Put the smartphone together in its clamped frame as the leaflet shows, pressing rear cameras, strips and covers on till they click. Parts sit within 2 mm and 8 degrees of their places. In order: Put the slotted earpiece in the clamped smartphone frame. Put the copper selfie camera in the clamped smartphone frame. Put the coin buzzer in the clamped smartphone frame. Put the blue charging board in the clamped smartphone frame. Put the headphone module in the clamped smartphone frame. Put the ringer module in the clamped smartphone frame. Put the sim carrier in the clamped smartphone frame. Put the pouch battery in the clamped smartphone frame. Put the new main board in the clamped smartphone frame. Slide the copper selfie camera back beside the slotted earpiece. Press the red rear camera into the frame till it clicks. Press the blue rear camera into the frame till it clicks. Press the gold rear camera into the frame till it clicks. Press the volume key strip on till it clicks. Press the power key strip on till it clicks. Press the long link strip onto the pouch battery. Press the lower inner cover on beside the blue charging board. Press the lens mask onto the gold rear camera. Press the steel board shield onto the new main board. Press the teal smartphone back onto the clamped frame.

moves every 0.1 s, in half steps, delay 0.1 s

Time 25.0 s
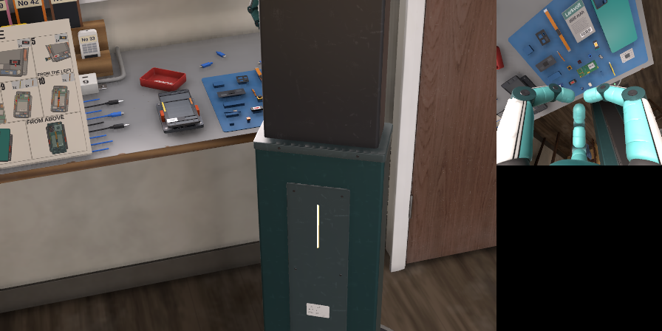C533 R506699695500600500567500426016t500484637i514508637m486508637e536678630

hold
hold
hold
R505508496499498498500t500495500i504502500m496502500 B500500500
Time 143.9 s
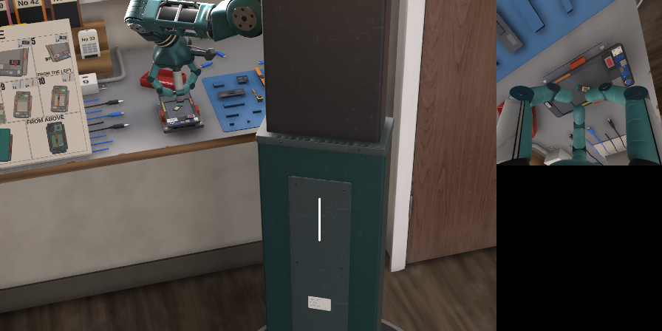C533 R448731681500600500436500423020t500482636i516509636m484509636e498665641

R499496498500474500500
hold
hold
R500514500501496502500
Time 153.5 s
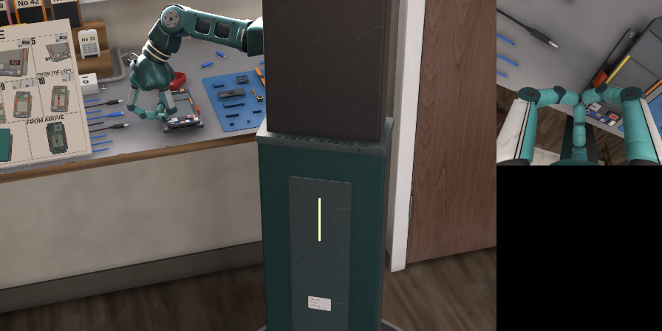C533 R437736664500600500597500523008t500490635i512507636m489507636e512673638

hold
hold
hold
R503506501
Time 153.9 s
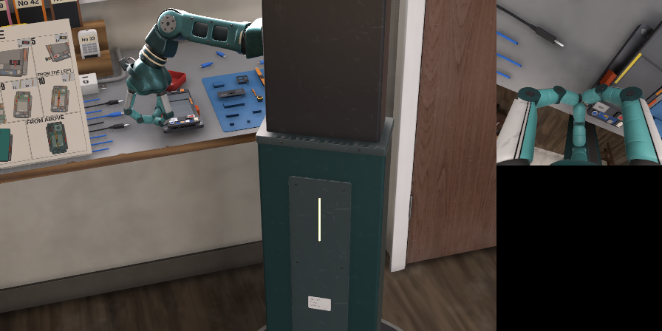C533 R436737663500600500598500522008t500490635i512507636m489507636e512673637

R503510501
R503510501
R505508502
R507504501
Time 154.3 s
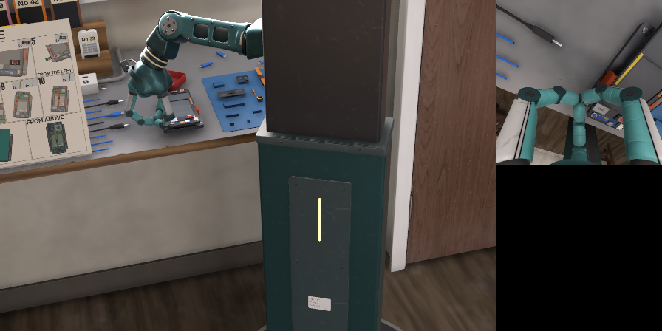C533 R436738663500600500598500522008t500490635i512507636m489507636e512673637

R507502501
R507500501
R504500500
R504500500
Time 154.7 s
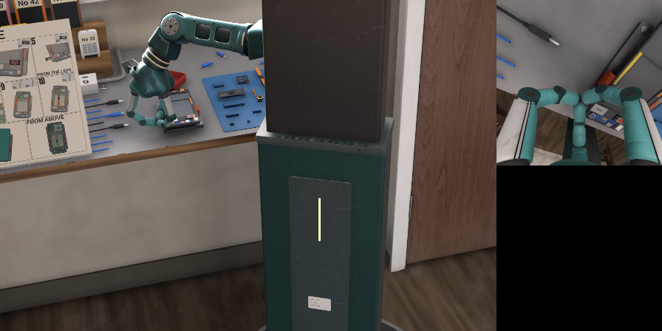C533 R437739663499600500598501522008t500490635i512507636m489507636e513673637

hold
R504498500
hold
hold
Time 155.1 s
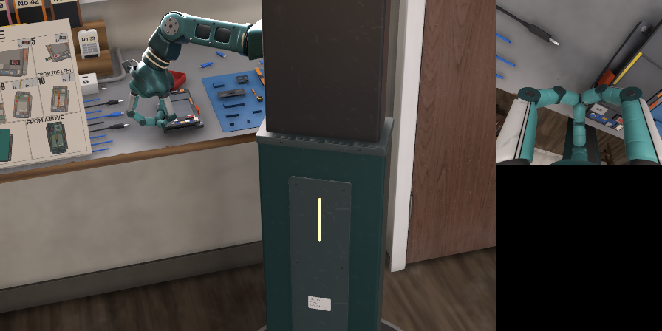C533 R437739663499600500598501522008t500490635i512507636m489507636e513673637

R504498500
Ri495498497
R507498501
hold
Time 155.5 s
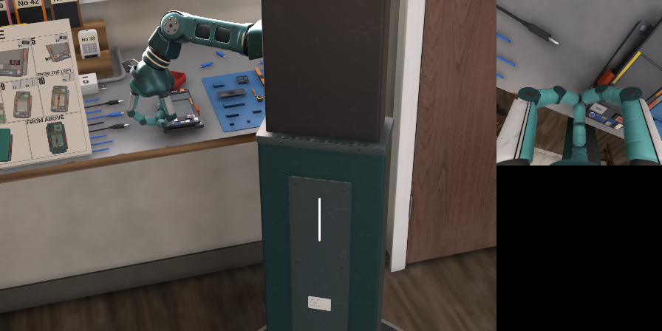C533 R438738663500600500598500522008t500490635i512507636m489507636e514673637

R500502500
R498502501m505497496
hold
R500500500
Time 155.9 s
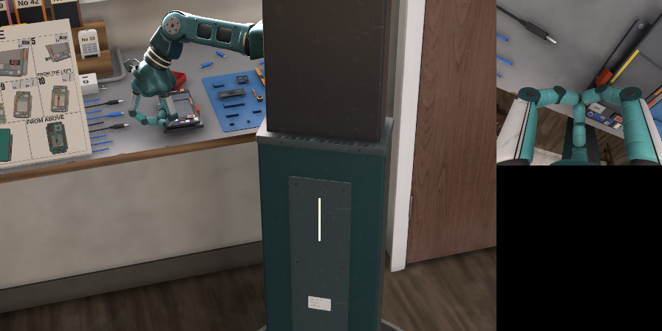C533 R438738663500600500598500522008t500490635i512507636m489507636e514673637

hold
hold
R503500501
R504500500
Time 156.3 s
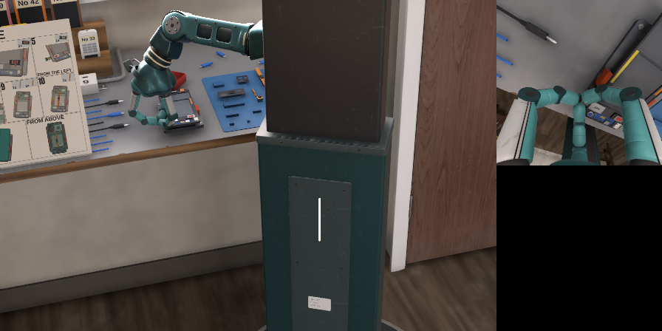C533 R438738663500600500598500522008t500490635i512507636m489507636e514673637

R504498500
R504498500t500500501i496498497m504498497
Rt500500501i499499499m501499499
Rt500499500i501500500m499500500
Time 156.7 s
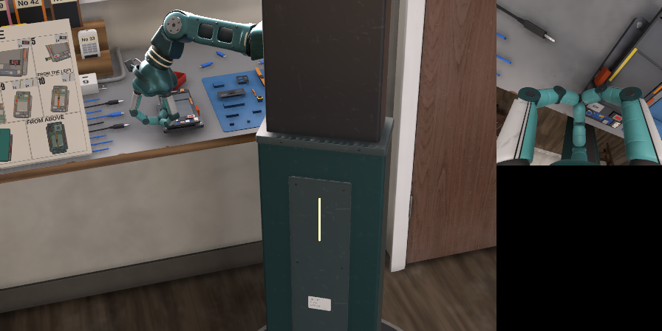C533 R439738663500600500598500522008t500490636i512507636m489507636e514673637

R500500500t500498500i501501500m499501500
Rt500497500i502501500m498501500
Rt500497500i503502500m497501500
hold
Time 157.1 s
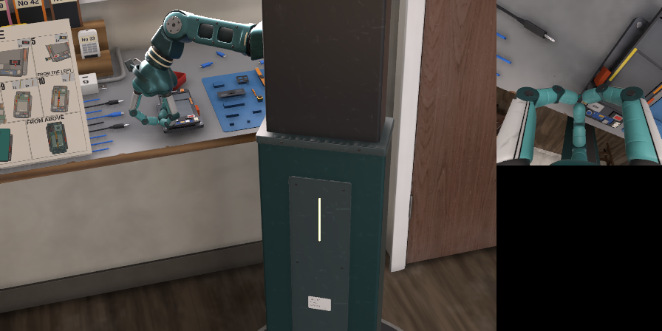C533 R439738663500600500598500522011t500488636i513507636m488507636e514673637

Rm498501500
Rt500498499i503502500m497502500
R500500500t500498500i504502501m496502501
R498500501501500497500t500497500i504502501m496502501
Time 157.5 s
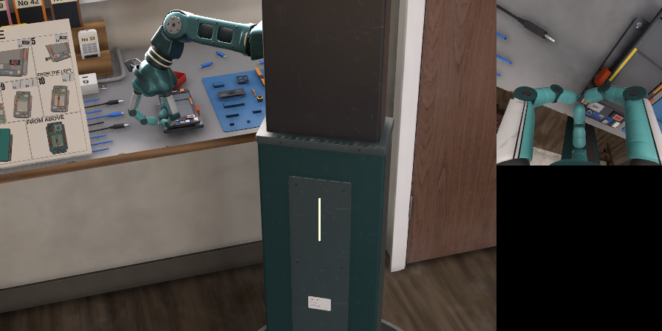C533 R439738663500600500598500522017t500485635i516509636m485509636e514673637

R500498500505500487500t500496501i504502501m496502501
R500498500507500477500t500495501i505503501m495503501
R504496500504500480500t500495501i506504500m494503500
R508494503501500488500i504502500
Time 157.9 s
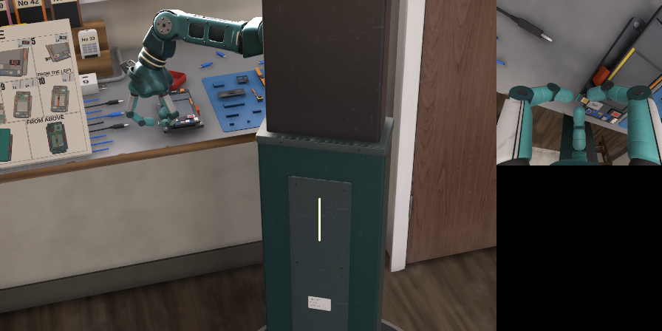C533 R439738663510599503597489522026t500481636i520511637m481511637e510672637

R510494502502500495500t500495500m498501500
R508496503501500497500
R509498500501500497500t500494500i502501500m498501500
R507498501500500496500t500497500i501501500m499501500
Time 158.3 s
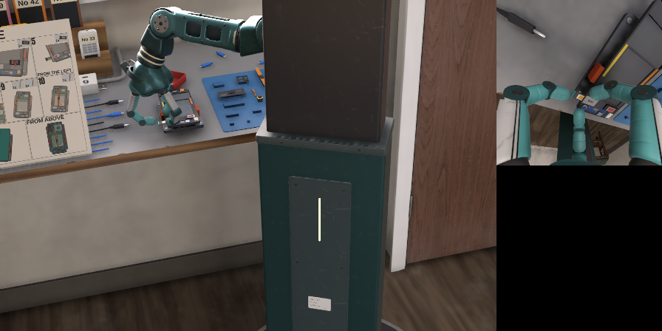C533 R441737664515599503596485522035t500475636i523513636m477513637e509671638

R508500503t500494500i504502500m496502500
R508504503
R507504501
hold
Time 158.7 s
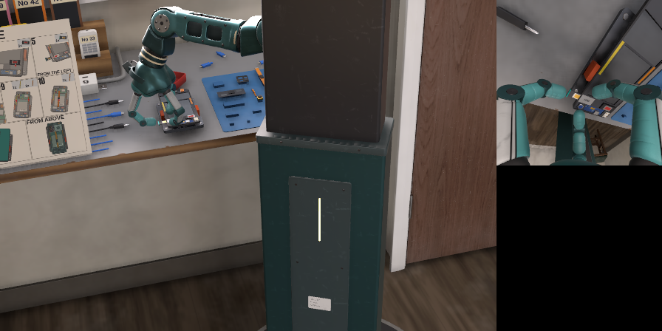C533 R443737664516599503596484522044t500469636i526515636m474515637e510672638

hold
hold
R504500500
R508502503
R512502503
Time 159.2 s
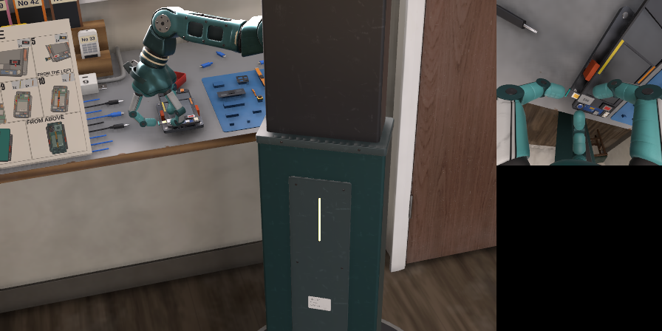C533 R443737664516599503596484522045t500469636i526515636m474515637e511672637

R515500504
R517500503
R518500505
R515500504
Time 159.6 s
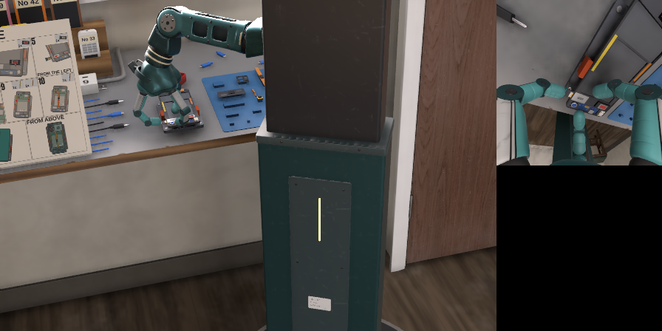C533 R446738665516599503596484522045t500469636i526515636m474515637e513673637

R508500503
R505500502502500499500
hold
hold
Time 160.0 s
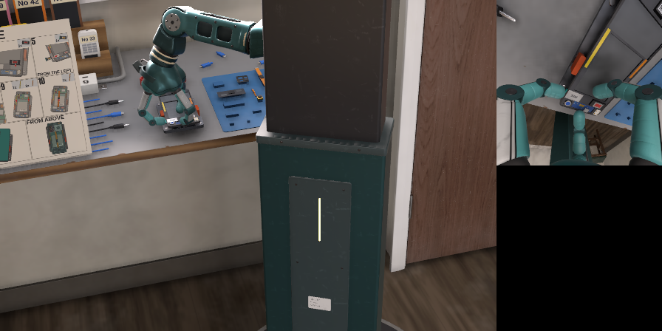C533 R448738665516599504596483521045t500469636i526515636m474515637e514673637

R502500499t500501500
hold
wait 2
R497500499
R495498498498500501500t500502500
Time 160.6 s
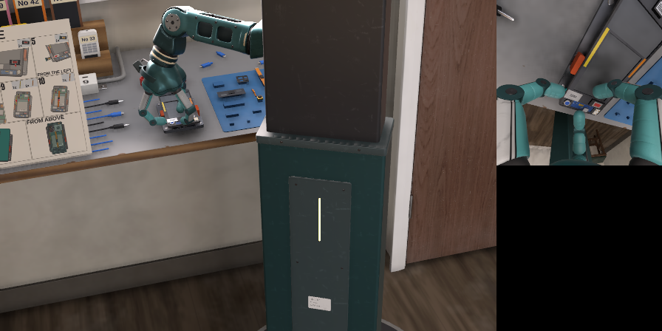C533 R448737665516599504596483521045t500468636i526515636m474515637e514673636

R495494498497500508500
R498488501497500512500t500498501i502501501m498501501
R509480509498502510500t500494506i507504508m493504508
R523472520495506504500t500487514i508504512m492505512
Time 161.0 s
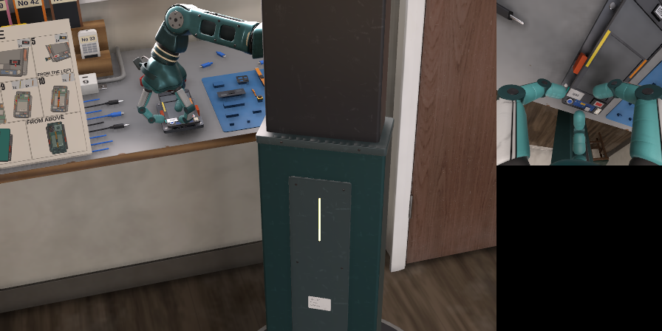C533 R448735666510599502597489521049t500468638i528516639m472516639e517674636

R545474538491510500500i509505512m491505512
R566480555488516499500
R580488566486520498500
R590492572483520497500
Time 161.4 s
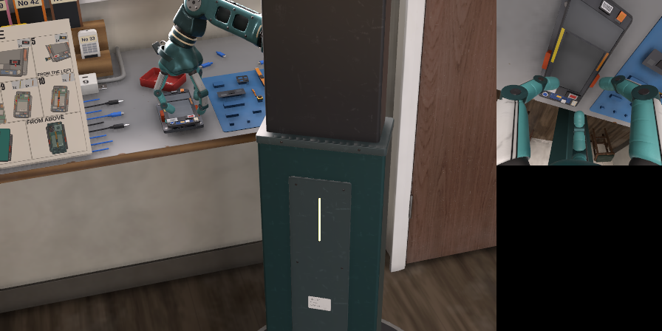C533 R460731676510599493599491512069t500457651i537522650m463522651e522675638

R594494575483520497500
R592494576485522496500
R591494574484522494500
R591494574483520493500
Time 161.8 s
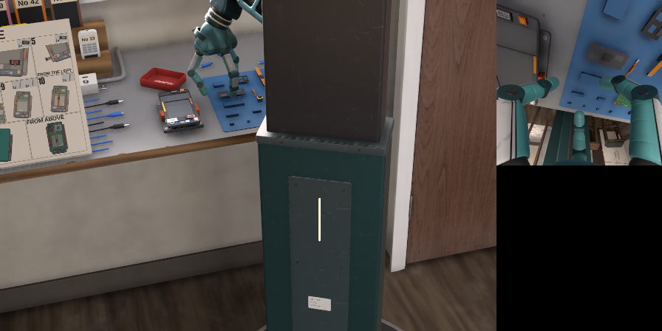C533 R478729689509598481600491499070t500457651i537522650m463522651e525675643

R594496575485520492500
R592494576485520492500
R590494572485520492500
R587494569486520494500
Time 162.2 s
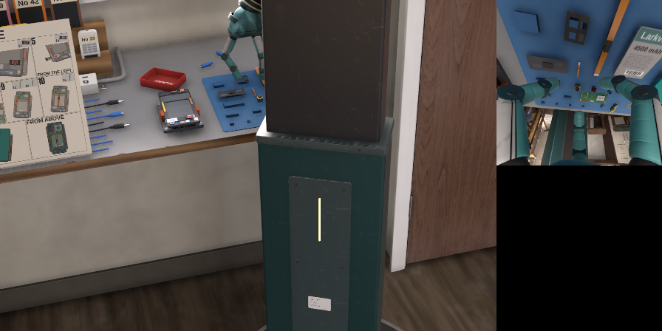C533 R497728704510594468598485486070t500457651i537522650m463522651e528671655

R578496560488516493500
R564496549490512494500
R542504533493508495500
R523512520496506497500
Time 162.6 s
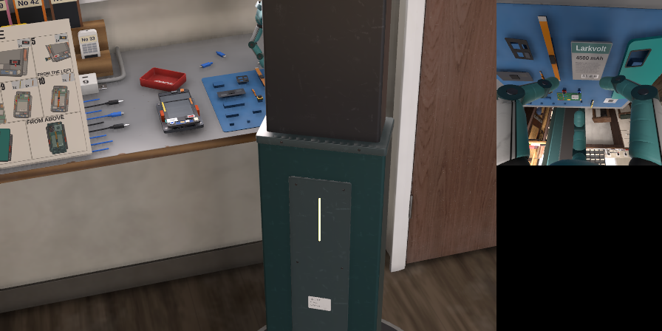C533 R513728716509590458595479476070t500457651i537522650m463522651e533664671

R509510509
hold
hold
R501514497
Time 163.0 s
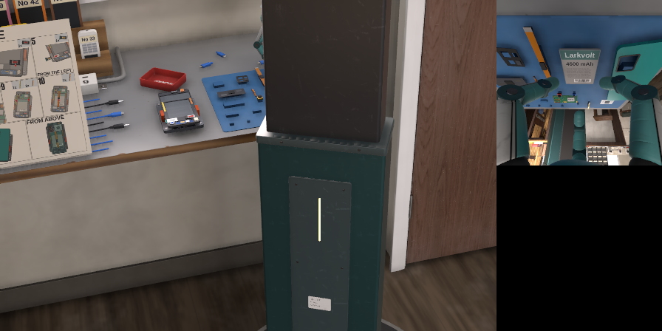C533 R514729717509590457594479475070t500457651i537522650m463522651e533662673

R500528496
R501532497
R500528500
R500520500
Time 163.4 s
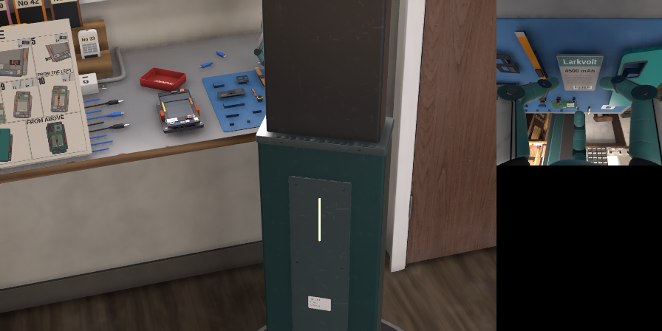C533 R515734716509590457594478475070t500457651i537522650m463522651e533662673

R500514500
R500508500
R500504500
hold
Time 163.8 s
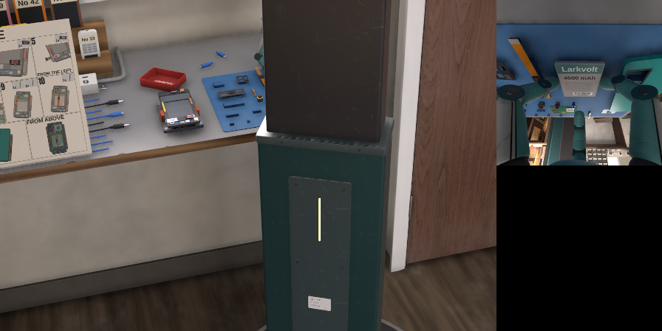C533 R515737717509590457594479475070t500457651i537522650m463522651e533661674

R500500500499500498500
hold
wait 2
Rt500505493i495497493m504497493
hold
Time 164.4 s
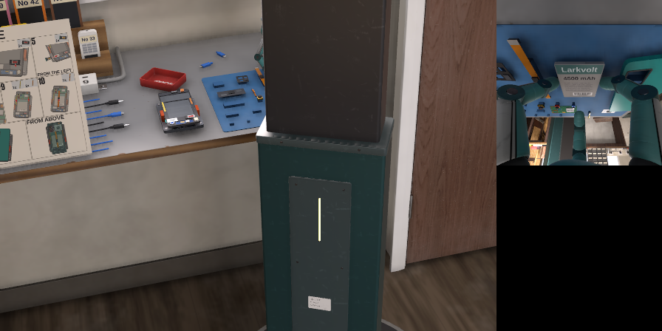C533 R515737717510590457594478475070t500457651i537522650m463522651e533661675

Rt500505494i498499498m504498493
Rt500502499i499499500m501500500
Rt500504500i495497500m504498501
Rt500506499i491495497m507496500
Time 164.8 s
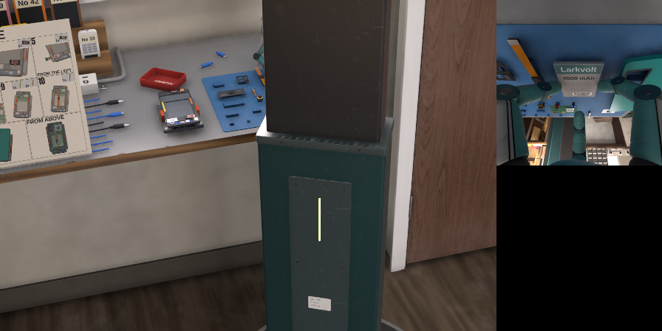C533 R515737717510590457594478475059t500463644i534519646m467519644e533661675

Rt500506498i491495497m508495498
Rt500507497i491495496
hold
R499498498
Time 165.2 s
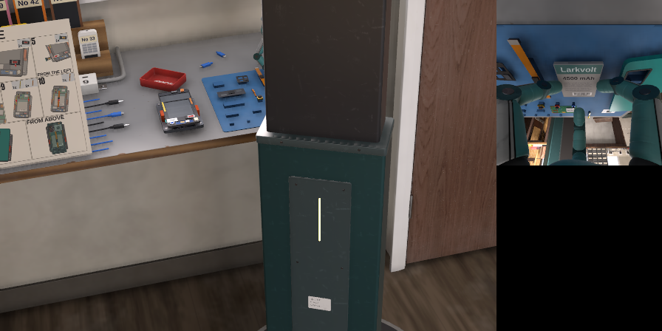C533 R515737717510590457594478475053t500463644i533519646m475514643e533661675

R499494498
R500490500
R500488500
R500484500
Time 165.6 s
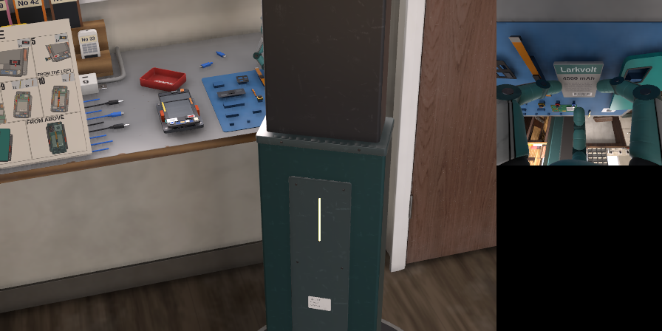C533 R515736716510590457594478475053t500463644i533519645m476514643e533662674

R500486500
hold
hold
hold
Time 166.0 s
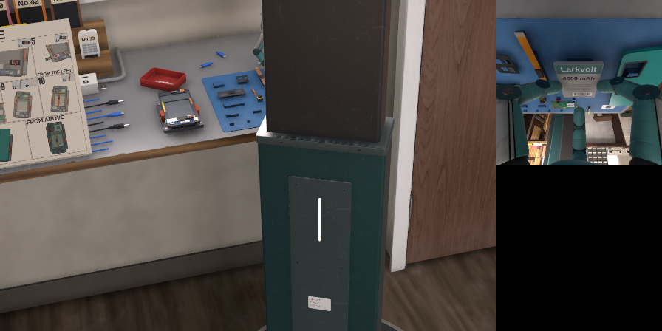C533 R515734716510590457594478475053t500463644i533519645m476514643e533662673

R484494490
R465490477
R442490461
R428492452
R421494447
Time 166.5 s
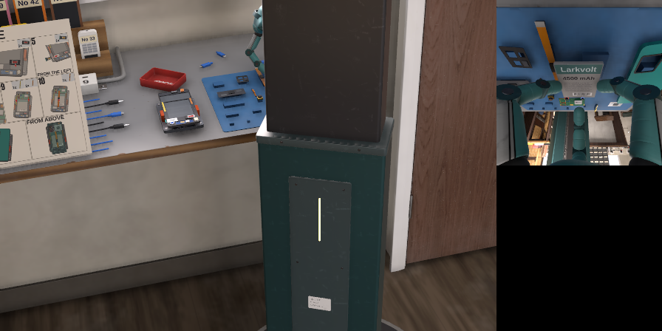C533 R506732711510590457594478475053t500463644i533519645m476514643e529666666

R419494448501500502500
R419494446
R419494446
R419496446
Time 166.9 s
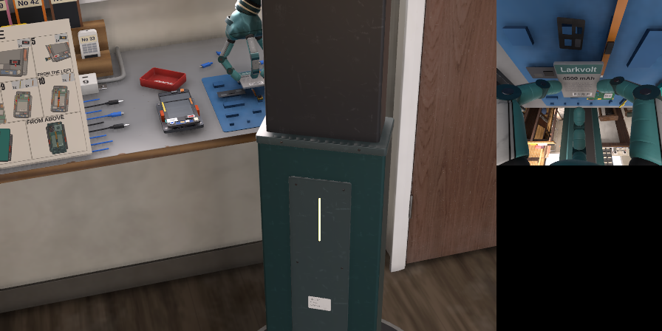C533 R489731700510590458594478475053t500463644i533519645m476514643e524669658

R419496448
R419496448500502500500
R419494448
R419496446
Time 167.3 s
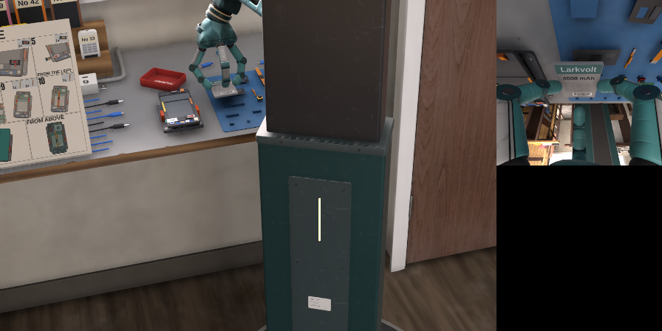C533 R473730690510590458594478475053t500463644i533519645m476514643e520670654

R419496448
R426498451
R435500458
R455506471
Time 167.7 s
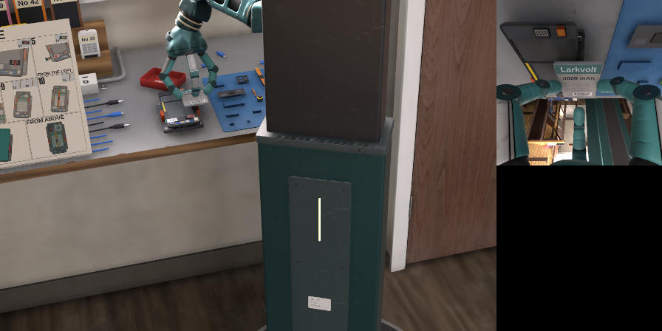C533 R455729678510590458594478474053t500463644i533519645m476514643e511669651

R473510482
R491508491
hold
hold
